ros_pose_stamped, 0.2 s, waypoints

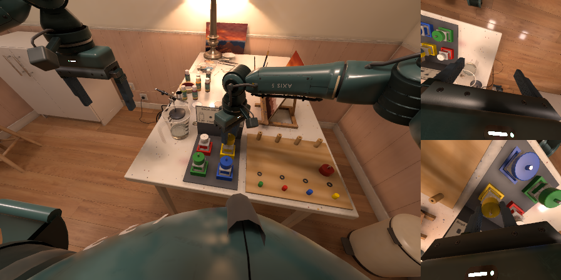R 486 7 96, 0 1 -100, -77 64 0, 38. L 389 314 271, 0 0 -100, 0 100 0, 110. Base. Camera 107 13 493, 66 11 -74, 16 -99 0
right_pose: {position: {x: 0.4858, y: 0.0067, z: 0.0962}, orientation: {x: -0.424, y: 0.906, z: 0.002, w: 0.003}}
right_gripper: {position: 0.0384}
left_pose: {position: {x: 0.3892, y: 0.3140, z: 0.2708}, orientation: {x: 0.000, y: 1.000, z: 0.000, w: 0.000}}
left_gripper: {position: 0.1100}
base: {forward: 0.0000, left: 0.0000, turn_left: 0.000}

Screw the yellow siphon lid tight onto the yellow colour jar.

right_pose: {position: {x: 0.4858, y: 0.0068, z: 0.0902}, orientation: {x: -0.331, y: 0.943, z: -0.002, w: 0.002}}
right_gripper: {position: 0.0339}
left_pose: {position: {x: 0.3897, y: 0.3140, z: 0.2704}, orientation: {x: 0.000, y: 1.000, z: 0.000, w: 0.000}}
base: {forward: 0.0000, left: -0.0002, turn_left: 0.000}
